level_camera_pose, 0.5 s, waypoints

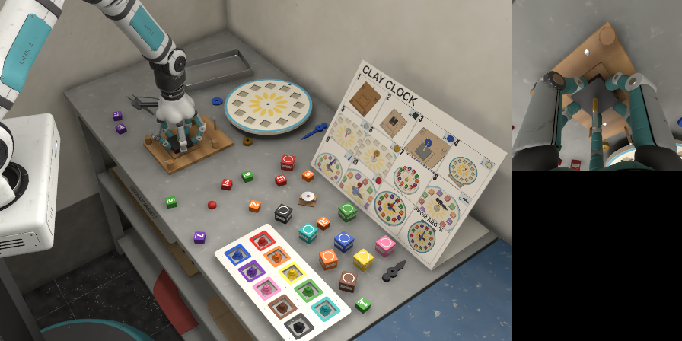R -235 1025 1211, 0 100 0, 83 0 56, 57, tips 0 -37 146, 33 -11 146, 21 30 146, -21 30 145, -33 -11 146. Base. Camera 1838, -2 69 73, 100 3 0
R441756553500600500583500556057t500500500i500500500m500500500r500500500l500500500 B500500500

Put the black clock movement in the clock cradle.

R441756553500600500583500556065t500495500i505499500m503504500r497504500l495499500
